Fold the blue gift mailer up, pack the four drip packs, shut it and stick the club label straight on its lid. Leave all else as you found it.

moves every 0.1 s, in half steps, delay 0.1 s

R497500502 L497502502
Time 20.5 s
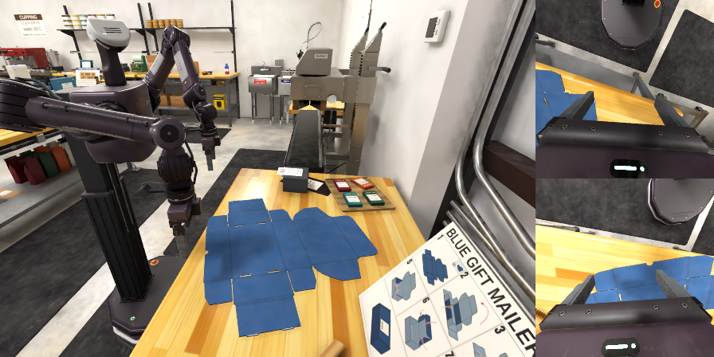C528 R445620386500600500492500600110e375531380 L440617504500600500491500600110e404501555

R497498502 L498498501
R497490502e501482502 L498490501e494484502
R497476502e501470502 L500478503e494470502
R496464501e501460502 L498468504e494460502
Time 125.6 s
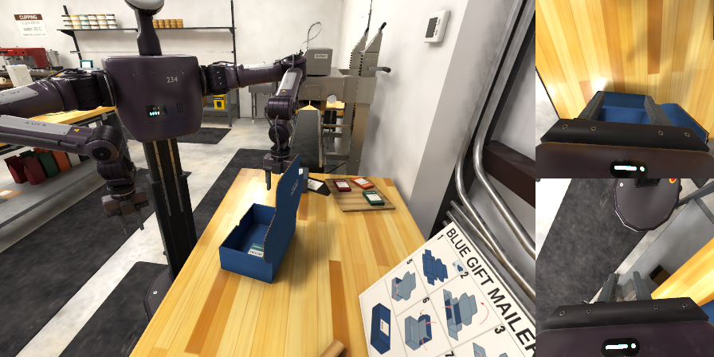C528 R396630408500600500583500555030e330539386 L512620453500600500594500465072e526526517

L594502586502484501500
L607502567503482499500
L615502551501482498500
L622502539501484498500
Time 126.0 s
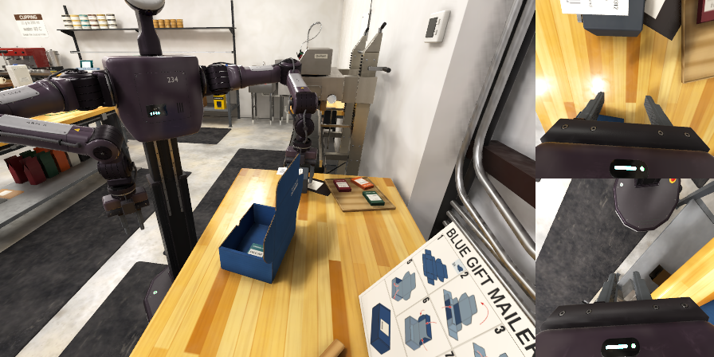C528 R397630409500600500583500555030e330540386 L534620471500600500597500477072e523530538

L624502533501486498500e502490489
L624502533501486498500e507488471
L619504542501486498500e507492471
L609510560500486500500e505496477
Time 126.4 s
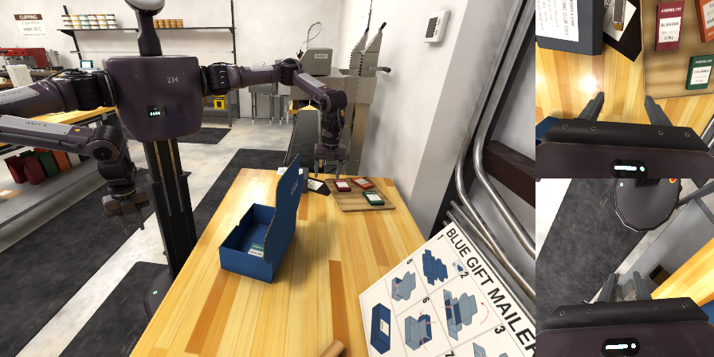C528 R397630408500600500583500555030e330540386 L562620479499600500599501488072e523530538

L593516580499486497500e502500489
L575520597499486497500
L559524610499486497500
L546524609501486498500
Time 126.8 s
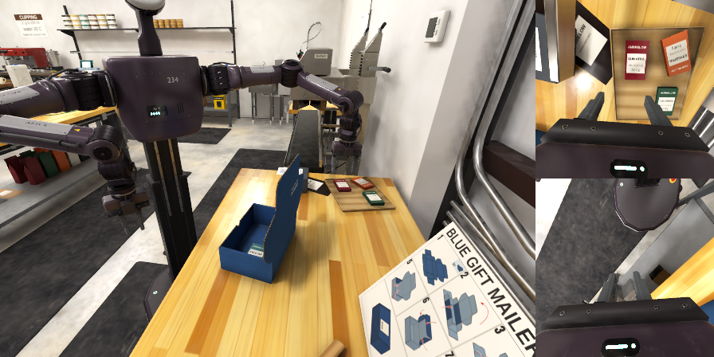C528 R397630408500600500583500555030e330540386 L582624498499600500600501499072e524531537

L526514567
L507504522
hold
hold
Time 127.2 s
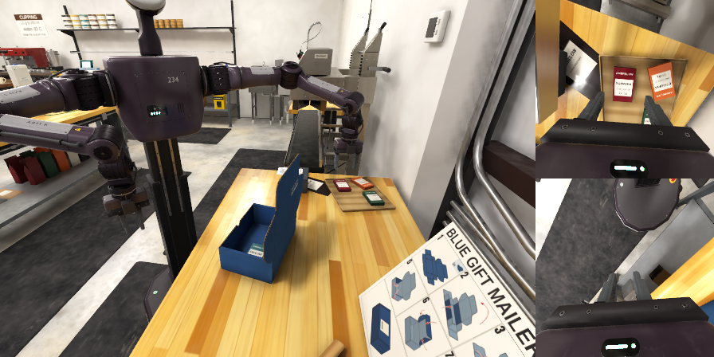C528 R397630409500600500583500555030e330540386 L587627510500600500600500504072e523533539

hold
L497502501
L497522498
L494556494e505522482
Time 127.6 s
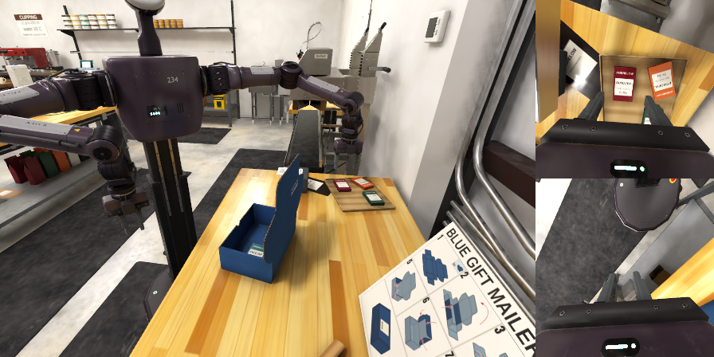C528 R397630408500600500583500555030e330540386 L587627510500600500600500504072e523533539

L495574492
L496574495
L496562495
L496552499
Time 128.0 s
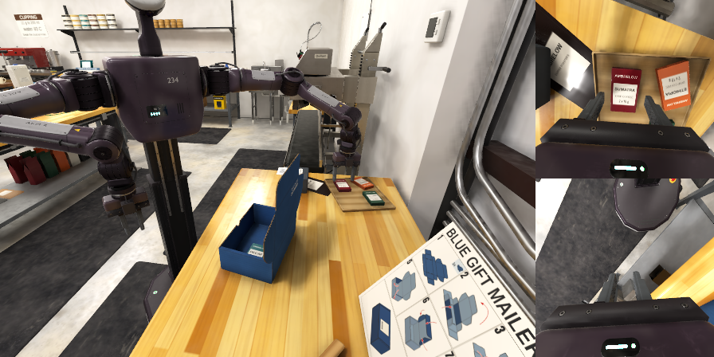C528 R397630408500600500583500555030e330540386 L586642508499600501600501504072e524539534

L497534501
L497516501
hold
hold
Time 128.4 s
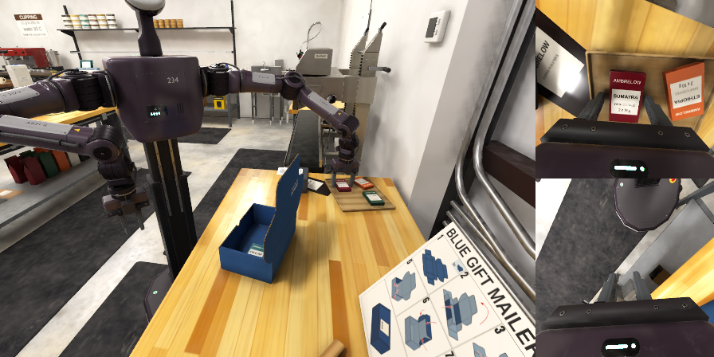C528 R397630408500600500583500555030e330540386 L586649508500600500600500504072e525543531

L497500501498500499477
hold
L497500501500500500500
L498500499
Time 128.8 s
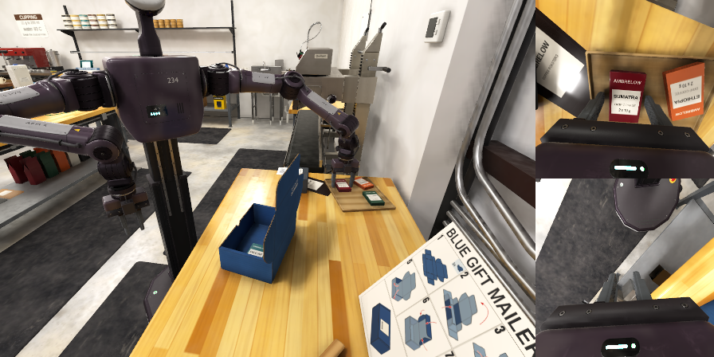C528 R397630408500600500583500555030e330540386 L586649508500600500600500504072e525542532

hold
hold
hold
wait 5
L496500499
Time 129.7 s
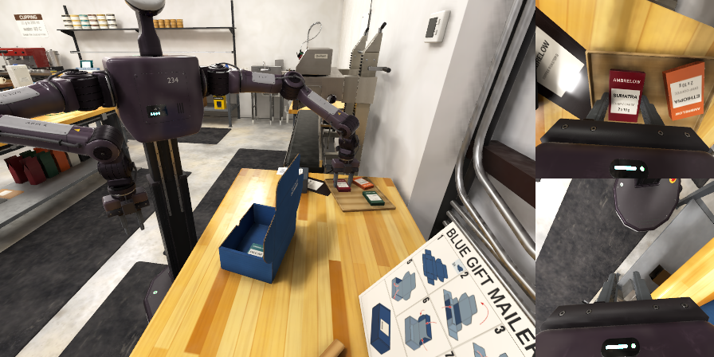C528 R397630408500600500583500555030e330540386 L586648508500600500600500504054e525542532

hold
hold
hold
L498454499
L496410495
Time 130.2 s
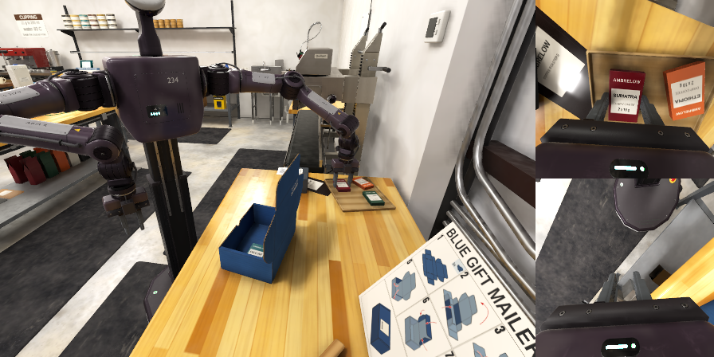C528 R397630408500600500583500555030e330540386 L586648508500600500600500504054e525542532

L483400475500502500500
L472412448500506500500
L460434419502510501500
L448458401502512501500
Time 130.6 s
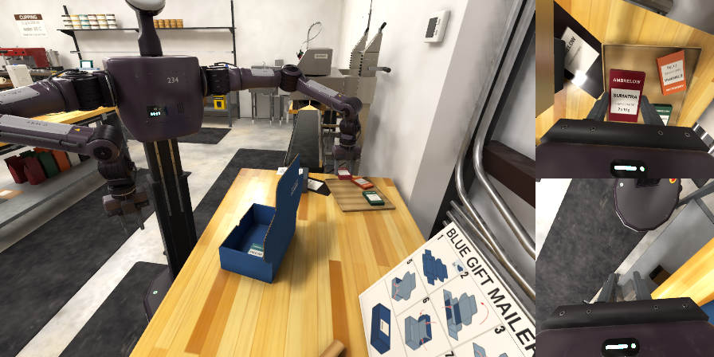C528 R397630409500600500583500555030e330540386 L583629502501600499600499502054e523535539

L430472402500514500500e502478482
L413480414500514500500e502482494
L396486437500514500500
L384492455499514502500
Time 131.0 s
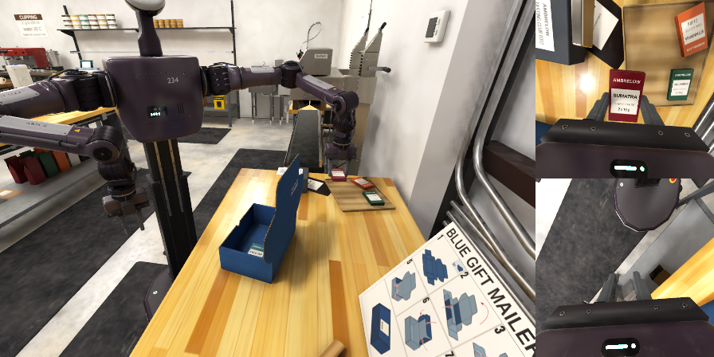C528 R397630408500600500583500555030e330540386 L569621481501600500600499492054e524532536

L379496466499514502500
L375500471499514502500
L376502467499514502500
L380502460502516501500e507488471
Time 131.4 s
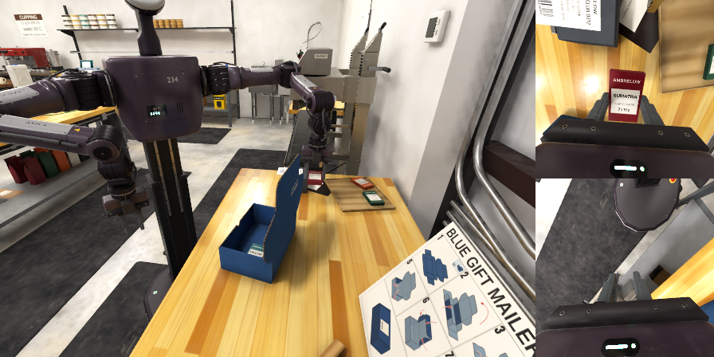C528 R397630409500600500583500555030e330540386 L543620472501600500598499481054e523533540

L387502445502518501500e513480444
L396502429499516502500
L407504415499514502500
L422504404500510500500e502470380
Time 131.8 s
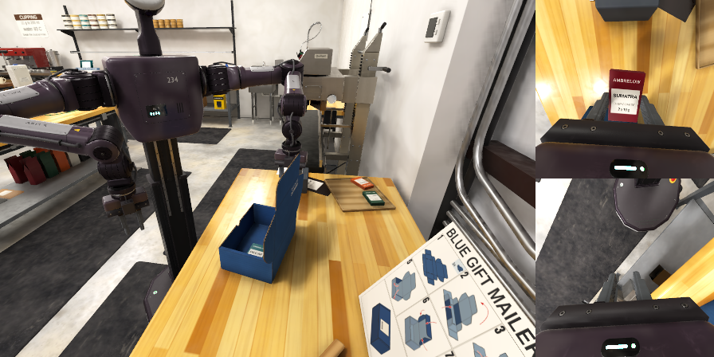C528 R397630408500600500583500555030e331540386 L518620460500600500595500469054e525531530

L439504393500506500500e492468373
L447502387e482482378
L450504386e471494380
L456504395e465498393
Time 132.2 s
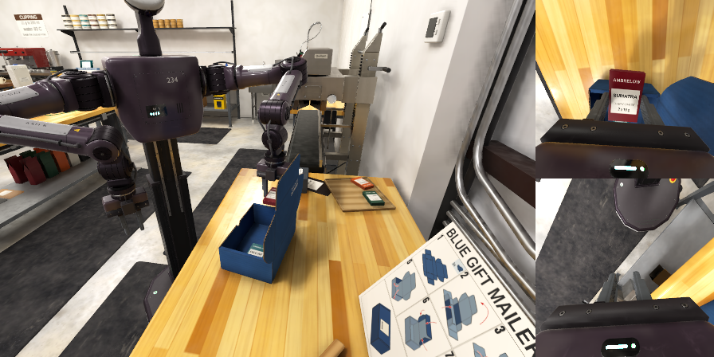C528 R397630408500600500583500555030e331540386 L504621437500600501593500464054e524527502

L472502436e476494439
L490500482
hold
hold
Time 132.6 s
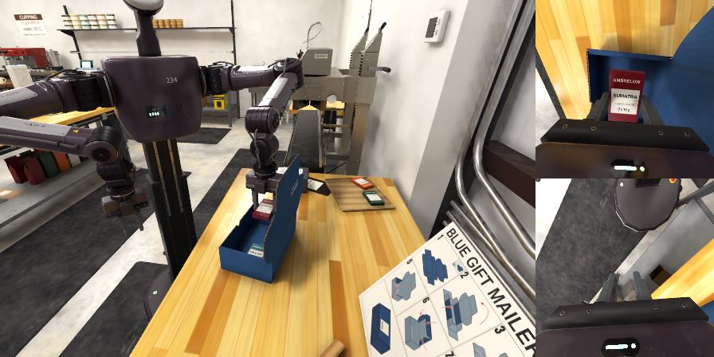C528 R396630408500600500583499555030e330540386 L498621421500600501593500464054e519527487

hold
hold
L500504500
L502504501
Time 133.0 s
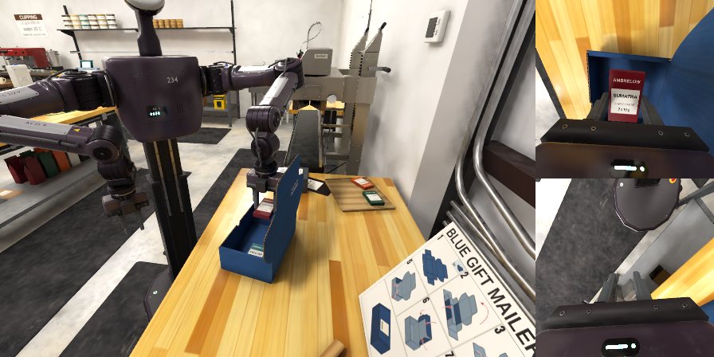C528 R396630408500600500583500555030e330540386 L498621422500600500593500464054e519527488

hold
hold
hold
hold
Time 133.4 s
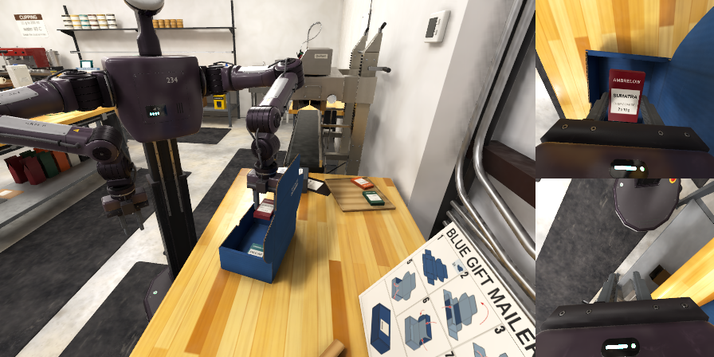C528 R396630408500600500583500555030e330540386 L499621422500600500593500464054e519528488

L503544507
L505588510
L503606509
L499600504
